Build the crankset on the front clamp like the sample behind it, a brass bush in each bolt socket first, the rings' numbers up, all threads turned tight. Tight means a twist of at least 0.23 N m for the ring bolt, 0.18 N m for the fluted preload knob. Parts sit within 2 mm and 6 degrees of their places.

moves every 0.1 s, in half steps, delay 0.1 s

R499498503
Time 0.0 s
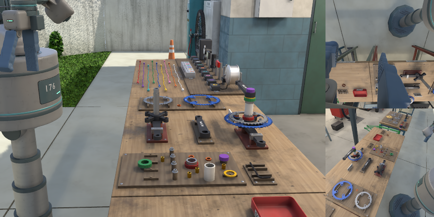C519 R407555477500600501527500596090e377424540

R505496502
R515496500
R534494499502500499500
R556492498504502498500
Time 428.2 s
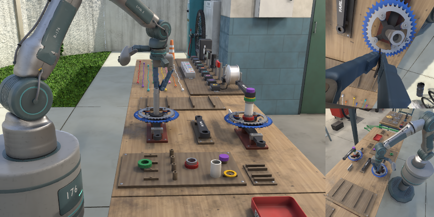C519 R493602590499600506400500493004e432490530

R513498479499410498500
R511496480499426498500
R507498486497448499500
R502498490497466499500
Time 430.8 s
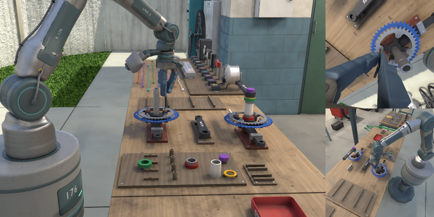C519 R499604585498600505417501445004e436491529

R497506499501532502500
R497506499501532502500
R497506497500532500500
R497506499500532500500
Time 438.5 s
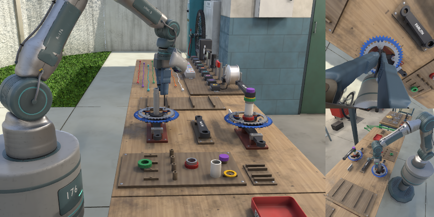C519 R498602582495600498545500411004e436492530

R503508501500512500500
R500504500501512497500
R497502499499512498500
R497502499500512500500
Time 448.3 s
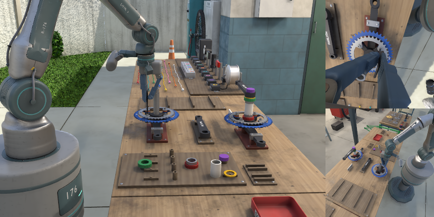C519 R482604566501600505401500515004e421481516

R499506498500532500500
R497506499500532500500
R497506499502532499500
R497506499502532499500
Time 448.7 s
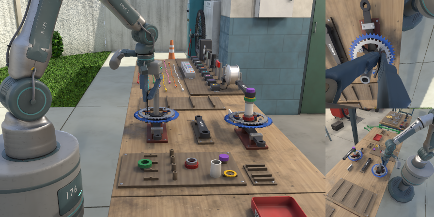C519 R482604566502600504407500537004e421481516

R497506499500532500500
R497506499500532500500
R497506497500532500500
R497506497503532501500
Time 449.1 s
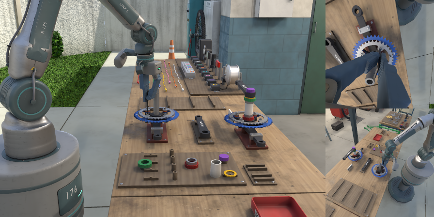C519 R483604566504600503417501555004e421481517

R497506497501532502500
R497506497501534502500
R497506497500534500500
R497506497500532500500
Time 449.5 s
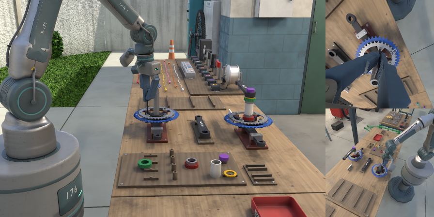C519 R483604566505600503432501573004e421481517

R497506497501532502500
R497506497501532502500
R497506497501532502500
R497506497500532500500
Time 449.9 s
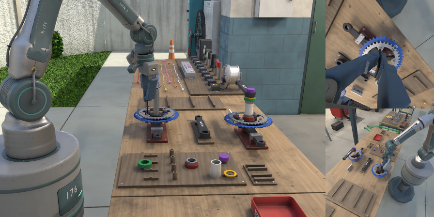C519 R483604566506600501454501589004e421481517

R495506498501534502500
R495506498503534501500
R497506497503532501500
R497506497500532500500
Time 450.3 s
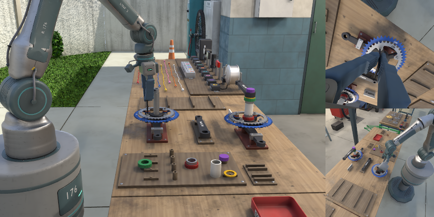C519 R483604566506600500477501597004e421481517

R497506497500532500500
R496506495500532500500
R496506495500532500500
R497506497500532500500
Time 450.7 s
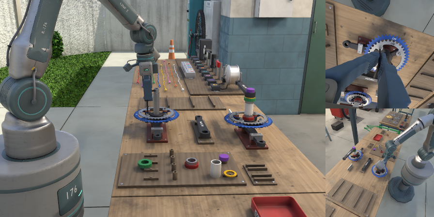C519 R484604565506600499500501600004e421481517

R497506497500534500500
R497506497501534502500
R497506497501532502500
R497506497500532500500
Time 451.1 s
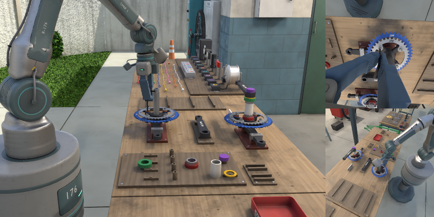C519 R484604565506600498521501598004e421482518

R497506497500532500500
R497506497500532500500
R496506495500532500500
R496506495499532498500
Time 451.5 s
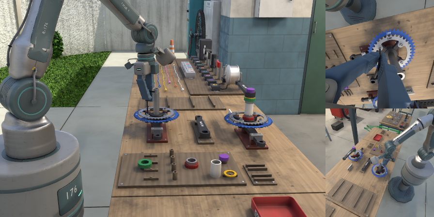C519 R484604565505600496546501589004e422482518

R496506495500532500500
R497506497500534500500
R497506497500534500500
R497506497499532498500
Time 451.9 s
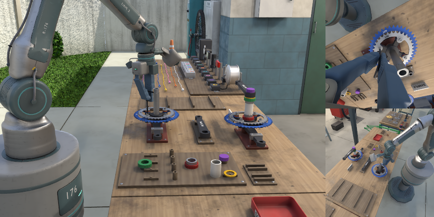C519 R483604564504600496566501575004e422482518

R497506497500532500500
R497506497500532500500
R497506497500530500500
R498504496499520498500
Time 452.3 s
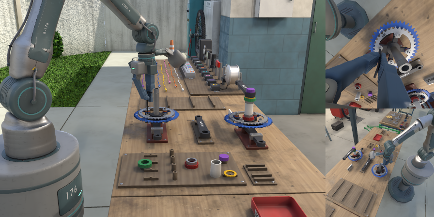C519 R483604564502600495582501558004e423482519

hold
hold
R499498498499514498500
R498498496499526498500
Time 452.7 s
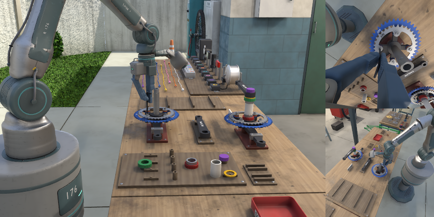C519 R483604564502600494586501550004e423482519

R498498496499532498500
R497498497499534498500
R497498499499534498500
R499498498499534498500
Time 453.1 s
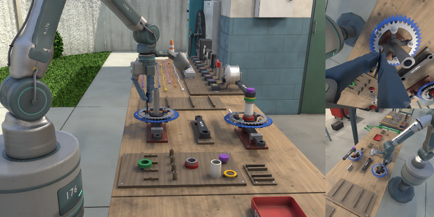C519 R483604564501600494595501531004e423483519

R499498498499534498500
R499498498501532497500
R499498498501526497500
R499498498499518498500
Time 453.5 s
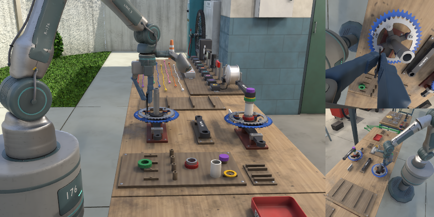C519 R482604564499600493600501509004e424483520

R499498498499514498500
R499498498499514498500
R497498499500500500500
hold
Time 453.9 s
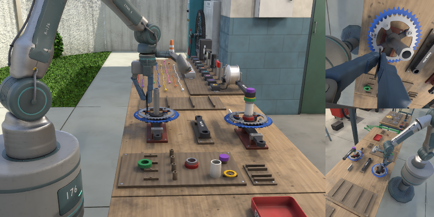C519 R482604564499600493600501499004e424483520

hold
hold
hold
R497496499502494499500
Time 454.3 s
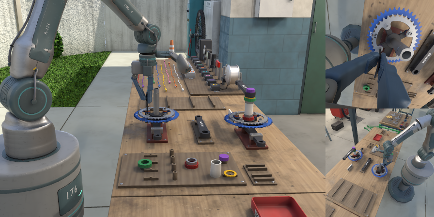C519 R482604564499600493600501502004e424483520

R499494498501488497500
R499490498501488497500
R497486499502492499500
R497480499500496500500
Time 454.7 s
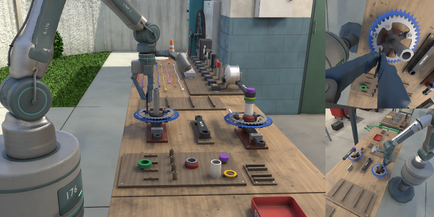C519 R483603564500600494600500509004e423482519

R498476496500496500500
R506486482500490500500
R515500459500478500500
R529512429500462500500
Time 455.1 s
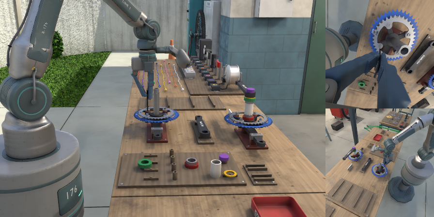C519 R483601561500600494599501515004e421482517

R540518408499448498500
R545520395499442498500
R545520390499440498500
R547520389499438498500
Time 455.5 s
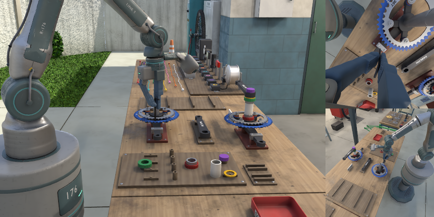C519 R492605542502600495586501550004e424481512

R546522392499438498500
R545520395497440499500
R541520401497444499500
R534516416497452499500
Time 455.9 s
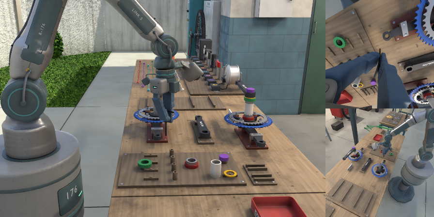C519 R502610520504600497556500583004e429482505

R529512434499462498500
R518506454497474499500
R511504469498484501500
R505500487500492500500
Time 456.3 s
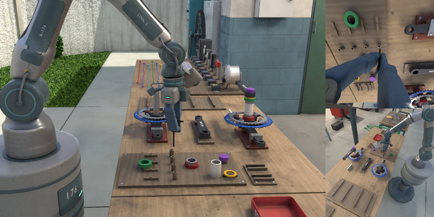C519 R507613507505600498534500594004e433483500

R500498496
R497498499499500498500
hold
hold
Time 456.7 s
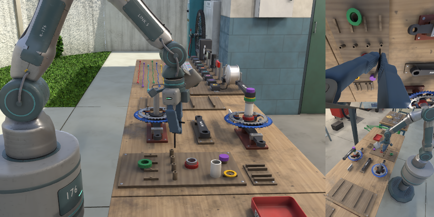C519 R507613506505600498532500595004e434484499

hold
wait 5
R494498500
R492498501
R488500503
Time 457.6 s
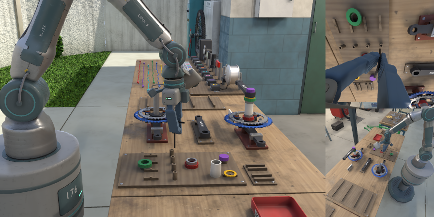C519 R507613506506600498532500595004e434483499

R488502503
R488502503
R490504502501498502500
R494504500
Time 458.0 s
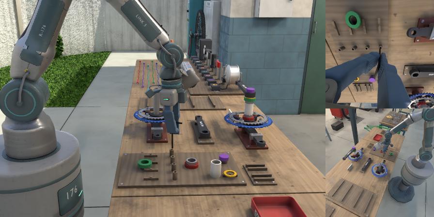C519 R505614507506600498532501595004e433483500

R496504500500500500500
R497502499
R498502501
R498504501
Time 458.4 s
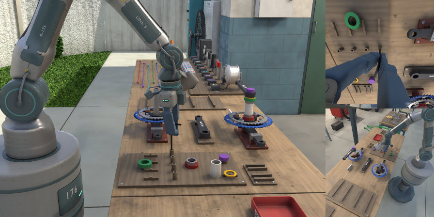C519 R505615507505600498531501595004e434483500

R497504499
hold
hold
R497498499
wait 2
R497502499
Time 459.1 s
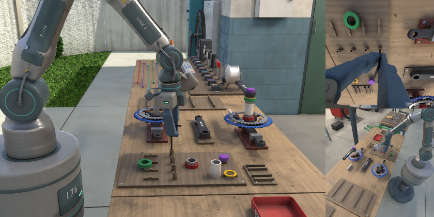C519 R505616507505600498531501595004e435484500

R497508499
R497514499
R497518499
R497516499
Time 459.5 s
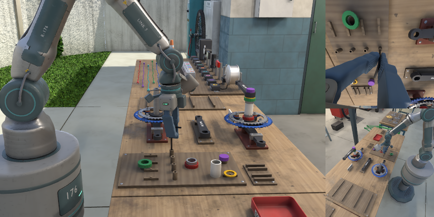C519 R505618507505600498531501595004e436484500

R497510499500500500518
R497504499
hold
hold
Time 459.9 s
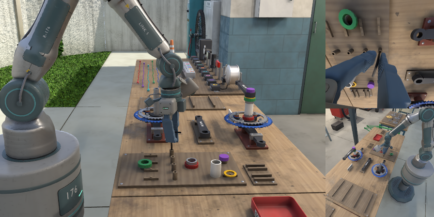C519 R505621507505600498531501595011e438485500

hold
hold
R505498507502494506508
R510500513504492509500
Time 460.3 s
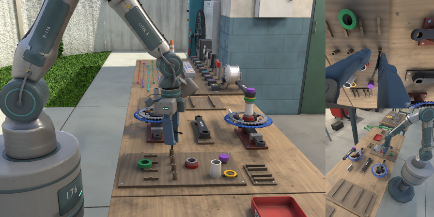C519 R505621507505600498531501595024e438485500

R505508513498506494500
R496510510490524476500
R492508506487538469500
R496508502487546473500
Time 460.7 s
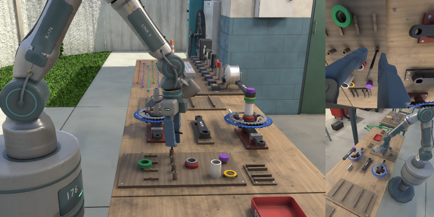C519 R506623510509599495536502593032e439486502

R499510498488552477500
R501508497485560480500
R502506495483568481500
R506504493482574484500
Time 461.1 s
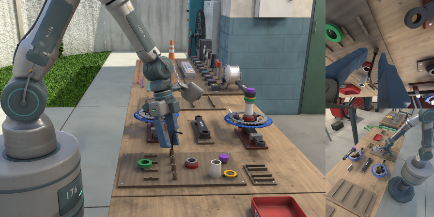C519 R506625510521596479568502574032e438486508

R504502490487588490500
R501500487494600496496
R495498487497600499500
R491498489500590500486
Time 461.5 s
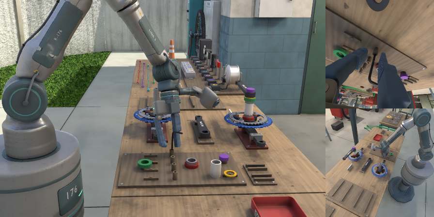C519 R507626508507591460598501519032e447492514

R489498494500566500500
R488498498500540500500
R487498501500518500500
R489496500500504500482
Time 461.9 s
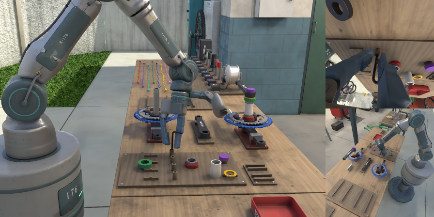C519 R506626507487591461596501472018e453496513

hold
hold
hold
hold
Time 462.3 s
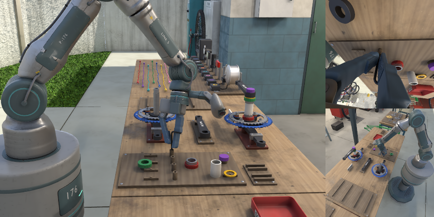C519 R504626507486591462594501467004e452496513

hold
R497490499
R497482499
R497468499
R497456499
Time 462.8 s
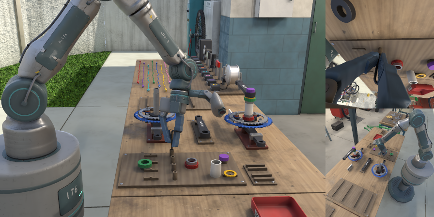C519 R504625507486591462595501467004e452495513

R497448499
R501450497502500499500
R516470491511498495500
R535494485525494492500
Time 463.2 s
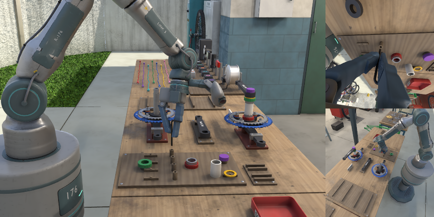C519 R505615507486591462595501467004e446491511

R562510476545490488500
R585514469560486484500
R599516461568484482500
R602514460572484481500
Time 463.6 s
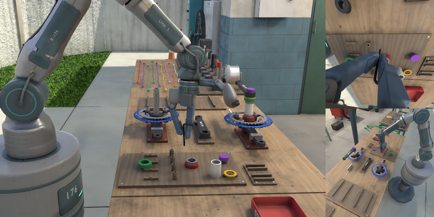C519 R517617503494599489597503474004e447491501

R603512461573486483500
R603510461574486484500
R601508462575484488500
R599508463576484490500
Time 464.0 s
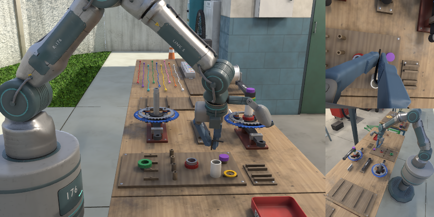C519 R535619496503594533599502485004e461502482

R593506463572486492500
R584504467567488494500
R569504473559490497500
R554508478549490499500
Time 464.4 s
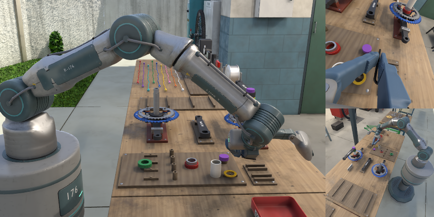C519 R556621487502565576600501497004e480533463

R531516487530494500500
R508520499
R497512503
hold
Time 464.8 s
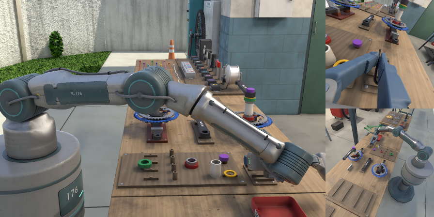C519 R566625482497541591600501503004e486560457

R496502502500500500500
R497500503
hold
hold
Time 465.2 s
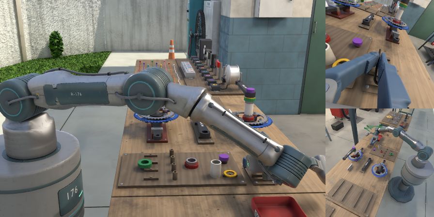C519 R566626483498541591600500502004e486561456

hold
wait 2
R496502502
R496510502
R497518503
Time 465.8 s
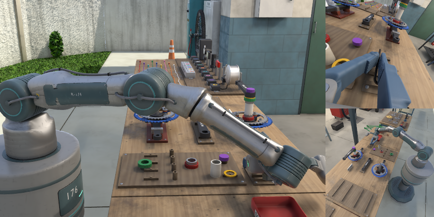C519 R566626483497541591600500503004e486561457

R497522503
R497518503
R496510502
hold
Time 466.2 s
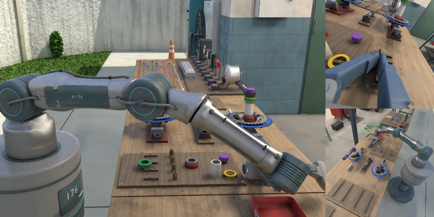C519 R566631483497541591600500503004e487565457

hold
hold
R498498501502500499510
R498498501502500499508
hold
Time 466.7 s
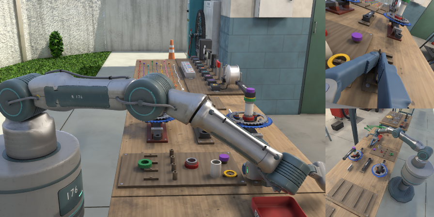C519 R566631483497541591600500503005e487565456

hold
hold
R501496502
R501482502
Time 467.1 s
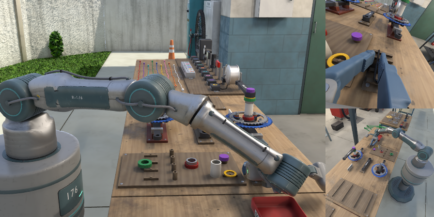C519 R566631483498541591600500503014e487566456

R498458501
R496442502
R496448502
R489466505494498500540
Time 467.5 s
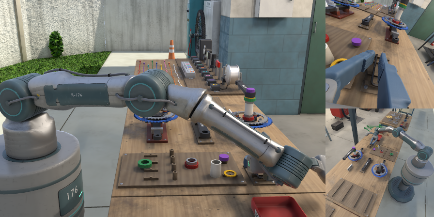C519 R567624483498541591600500503014e486561457

R474480506480496500540
R450486514464492496540
R424488521445486493540
R408492523433482489524
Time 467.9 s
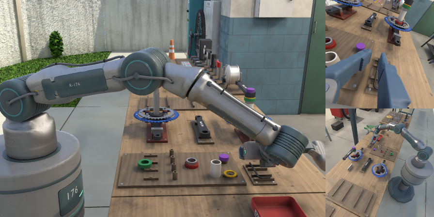C519 R562620484496552585600500505033e483545460

R398502521424478484500
R397514519421478481500
R404524518424478480500
R414528516432480478500
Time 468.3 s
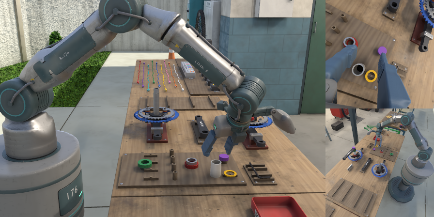C519 R544620488493584554598496518057e468510476

R431530511447482481500
R447524509459486485500
R466518506472492490500
R480508504484496494500
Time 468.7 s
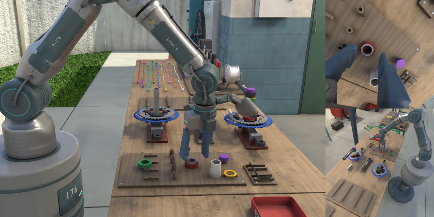C519 R528626492502599513594493533057e455496490

hold
R496498500
hold
hold
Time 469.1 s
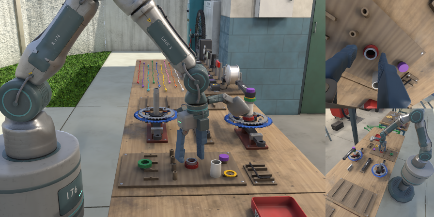C519 R525628492506600503593493537057e454495493

hold
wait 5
R497506499500500500494
R497514499
R497520499
